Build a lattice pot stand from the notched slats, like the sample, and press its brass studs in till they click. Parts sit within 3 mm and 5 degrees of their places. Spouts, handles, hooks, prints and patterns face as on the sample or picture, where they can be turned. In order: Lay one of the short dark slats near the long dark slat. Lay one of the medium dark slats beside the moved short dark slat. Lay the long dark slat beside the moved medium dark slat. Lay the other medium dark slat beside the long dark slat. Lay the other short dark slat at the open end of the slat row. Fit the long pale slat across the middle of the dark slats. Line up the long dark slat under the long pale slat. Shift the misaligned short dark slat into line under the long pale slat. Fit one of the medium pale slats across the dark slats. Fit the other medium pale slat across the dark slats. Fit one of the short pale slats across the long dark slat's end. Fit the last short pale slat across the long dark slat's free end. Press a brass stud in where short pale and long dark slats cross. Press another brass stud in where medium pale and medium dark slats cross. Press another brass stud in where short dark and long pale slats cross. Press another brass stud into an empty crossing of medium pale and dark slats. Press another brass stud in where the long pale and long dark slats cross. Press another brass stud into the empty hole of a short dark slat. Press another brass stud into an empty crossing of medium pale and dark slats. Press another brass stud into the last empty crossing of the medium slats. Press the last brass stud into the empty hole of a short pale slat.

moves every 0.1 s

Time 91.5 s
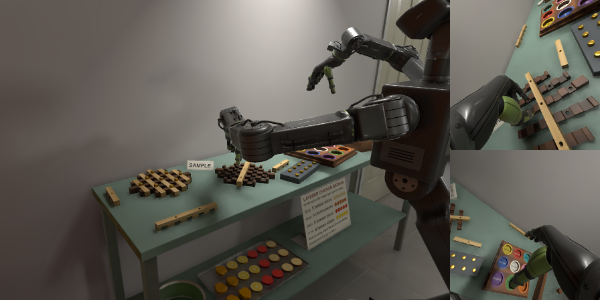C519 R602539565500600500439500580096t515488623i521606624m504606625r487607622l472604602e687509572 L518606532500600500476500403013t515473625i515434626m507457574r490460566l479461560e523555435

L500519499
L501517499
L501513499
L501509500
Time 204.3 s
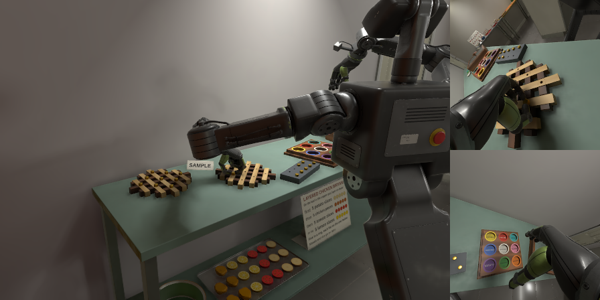C519 R621539567500600500478500597096t515488623i521606624m504606625r487607622l472604602e702509538 L511617521505600502401505487003t518466605i519442607m507455563r490457556l478458551e489559448

L500502499t500500501i500501500
L500500499t500502500i500498500
L501499499t499505500i499496500
L501497498t499507500i499492500m500501503r500501502l500501501
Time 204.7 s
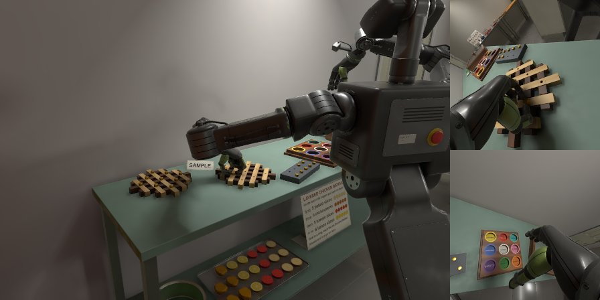C519 R620540568500600500478500597096t515488623i521606624m504606625r487607622l472604602e702509538 L511617522505600501401505487006t518468605i519439608m507455563r490457556l478458551e489559448

L501495498t499505501i498492500m500501506r500503503l501503503
L502493499i499496500m500500506r500502506l501502505
L502491500m500500506r500501504
L501488500m500501505r500500503
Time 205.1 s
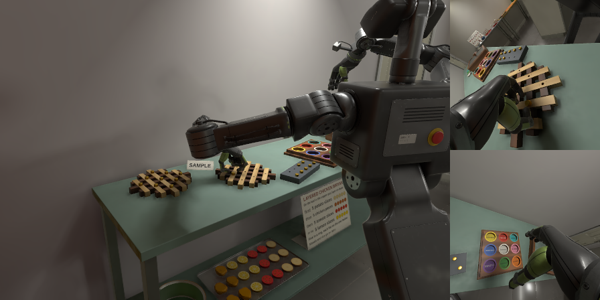C519 R621539567500600500478500597096t515488623i521606624m504606625r487607622l472604602e702509538 L511614521505600502401505487014t517473606i517433608m507456571r490460562l478461556e489558448

L503484499500501500500m500501504r500500502l500500502
L514481497500505500500r500500502
L527480496500510501500r500500502l501500502
L539483496500514501500r500500502l501500502
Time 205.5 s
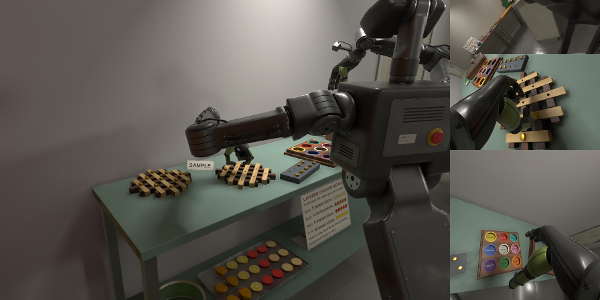C519 R620539567500600500478500597096t515488623i521606624m504606625r487607622l472604602e702509538 L519607520504600501400504498013t517473606i517433608m507457574r490460564l479461558e488557448

L546488496500517501500r500500502
L548493495499518501500l500500501
L549495494499518501500r500500501l500500501e506513525
L549497494500517501500e508513527
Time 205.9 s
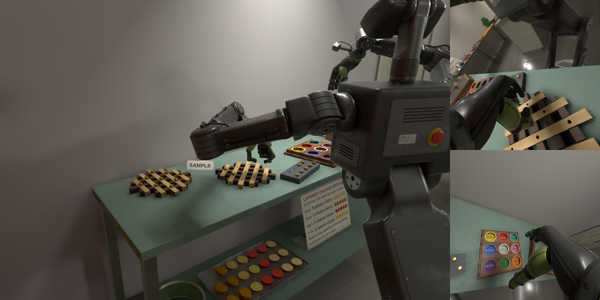C519 R621540568500600500478500597096t515488623i521606624m504606625r487607622l472604602e702509538 L537604519503600500402503521013t517473606i517433608m507457574r490460566l479461559e490562457

L549499494500517501500e511516530
L549502494500518501500
L549504495500518501500
L546506495500516501500
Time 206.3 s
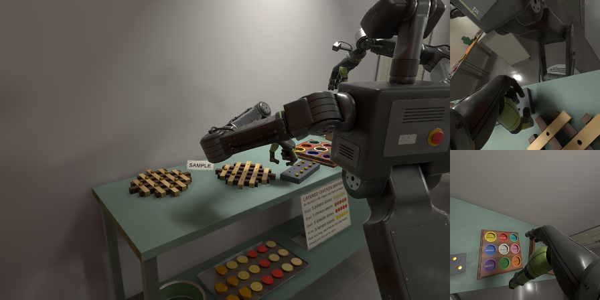C519 R621540567500600500478500597096t515488623i521606624m504606625r487607622l472604602e702509538 L561605516500600500413500550013t517473606i517433608m507457574r490460566l479461560e497570471

L541508495500515500500
L531510496500511500500
L520511497500507500500
L510508498500504500500
